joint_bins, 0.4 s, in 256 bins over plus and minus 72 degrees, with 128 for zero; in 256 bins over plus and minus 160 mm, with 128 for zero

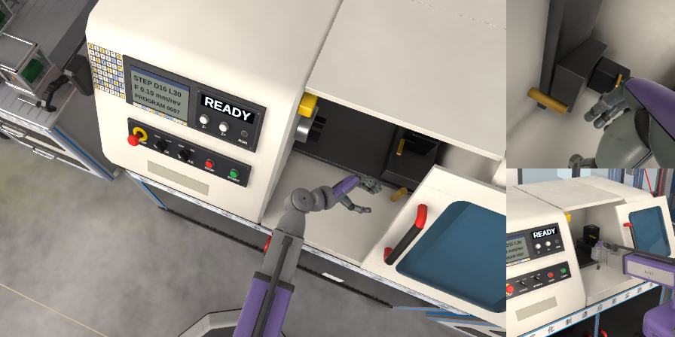R joints -3 80 98 -78 -53 10, 732 -152 144, 1 -95 -30, 100 2 -4, 44, tips 15 18 122, 21 77 123, 4 77 123, -12 77 120, -28 79 107. Torso joints 625. Camera 348 44 1169, 31 14 -94, 39 -92 0

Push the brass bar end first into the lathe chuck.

135 122 142 115 150 133 120 128 128 128 128 128 128 128 128 128 128 128 128 128 128 128 128
